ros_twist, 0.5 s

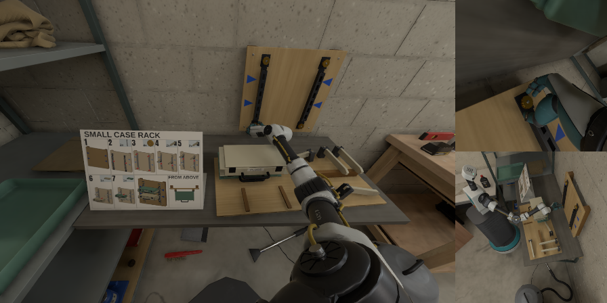R 620 -666 122, 82 -57 0, 47 68 -56, 40, tips 10 20 124, 26 73 125, 6 76 126, -10 41 58, -21 40 53. Base. Head -37 36. Camera 99 -58 557, 61 -48 -63, -59 -80 4

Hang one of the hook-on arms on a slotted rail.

twist: {linear: {x: -0.141, y: -0.022, z: 0.007}, angular: {x: 0.05, y: 0.49, z: -0.04}}
gripper: {position: 0.048}
thumb: {thumb_x: 0.003, thumb_y: -0.006, thumb_z: 0.000}
index: {index_x: -0.002, index_y: 0.002, index_z: 0.000}
middle: {middle_x: 0.002, middle_y: 0.005, middle_z: -0.002}
ring: {ring_x: 0.000, ring_y: -0.003, ring_z: 0.011}
little: {little_x: -0.002, little_y: 0.002, little_z: 0.006}
cmd_vel: {linear: {x: 0.000, y: 0.000}, angular: {z: 0.000}}
head: {pan: 0.00, tilt: 0.00}
